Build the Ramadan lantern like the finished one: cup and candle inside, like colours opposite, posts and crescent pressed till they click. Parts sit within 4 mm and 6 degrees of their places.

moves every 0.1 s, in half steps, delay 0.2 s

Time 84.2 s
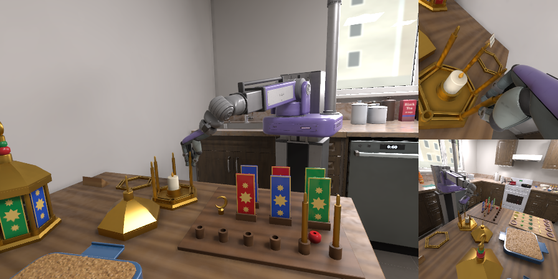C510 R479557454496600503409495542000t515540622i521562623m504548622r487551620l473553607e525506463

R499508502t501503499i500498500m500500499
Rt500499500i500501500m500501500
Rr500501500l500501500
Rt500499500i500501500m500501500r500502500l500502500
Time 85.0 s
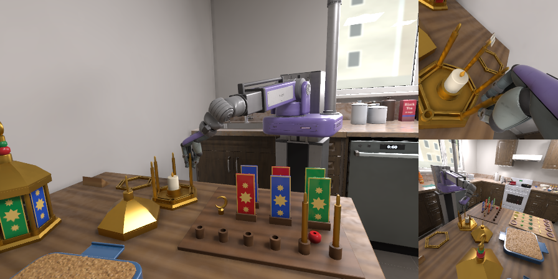C510 R479558454496600503409495542003t515538622i521564623m504549622r487553620l473554607e525507463

Ri500504500r500509500
Ri500501499m500507500r500505500l501505500
Ri500499499l500505500
Ri500498500l499505500
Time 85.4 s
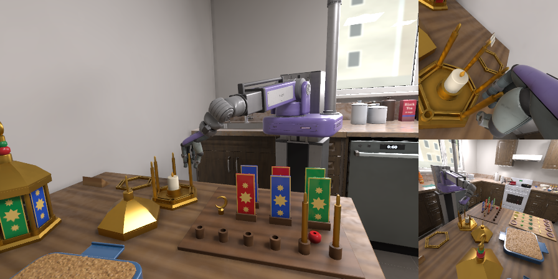C510 R479558454496600503409495542021t515531622i521570624m504563623r487565620l472564608e525507463

Ri500497500
R499502502i500497500
R491516501i500497500
R484532503
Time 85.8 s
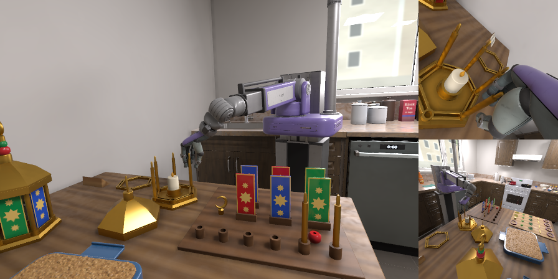C510 R479558454496600503409495542022t515530622i521568623m504565623r487566620l472569608e525507463

R487542501
R493544502
R499536502
R499526502
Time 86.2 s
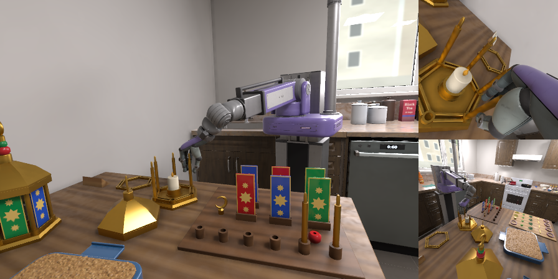C510 R477564454496600503409495542021t515530622i521566623m504565623r487566620l472570608e523512463

R500520500
R502522501
R500528500
R499530502
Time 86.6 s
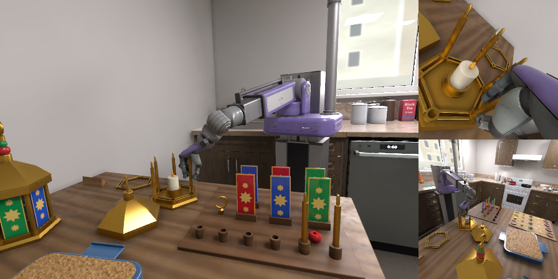C510 R477569454495600503409495542021t515530622i521565623m504565623r487566620l472570608e523516462

R499528502
hold
R500528500
hold
